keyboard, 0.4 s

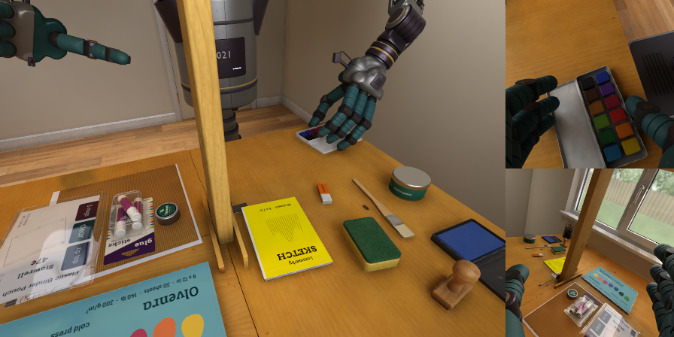R -387 93 575, 80 7 -60, -54 -35 -76, 202, tips 0 -119 232, 37 116 235, 0 116 235, -37 116 235. L 218 375 748, -58 79 -21, -17 13 98, 111, tips 0 75 232, 37 -64 234, 0 -64 234, -37 -77 234. Camera 413, -1 58 82, 100 2 0

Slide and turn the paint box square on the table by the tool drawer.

R> a1 w1 L> d1 e2 x4
